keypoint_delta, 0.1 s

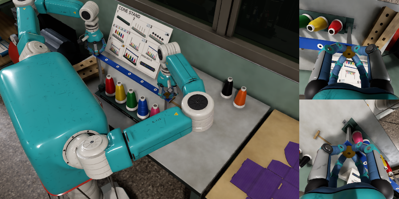R 64 846 837, 0 100 -1, -73 1 68, 20, tips 0 -17 122, 16 0 122, 0 17 122, -17 0 122. L -267 846 1135, 1 100 0, -98 1 -21, 20, tips 0 16 122, 16 0 122, 0 -17 122, -17 0 122. Base. Camera 1116, -1 72 69, 100 1 0

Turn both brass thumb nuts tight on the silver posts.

R500499501490501510509501489t500506497i492500496m500491496r508500496 L500498501514501501485501497t500495497i491500496m500509496r509500496 B500500500
